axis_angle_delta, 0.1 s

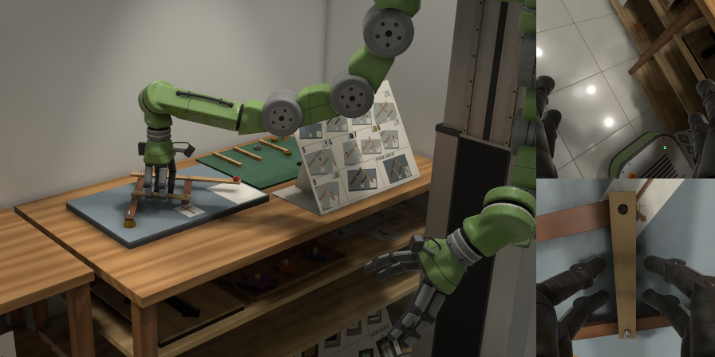R 436 -604 54, 0 0 -100, 78 63 0, 33, tips 18 -25 146, 18 25 147, -18 25 146, -18 -25 147. L 521 192 138, 41 -55 -73, -52 -80 31, 126, tips 18 74 147, 18 -74 147, -18 -74 147, -18 74 147. Base. Camera 1431 844 809, -64 -67 -38, -73 68 2

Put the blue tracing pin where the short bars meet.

right position: 0.0 0.0 0.3; gripper: 3.4; thumb: 0.0 0.0 0.0; index: 0.0 0.1 0.0; middle: 0.0 0.0 0.0; ring: 0.0 -0.1 0.0
left position: 0.0 0.0 0.0
base: 0.0 0.0 0.0
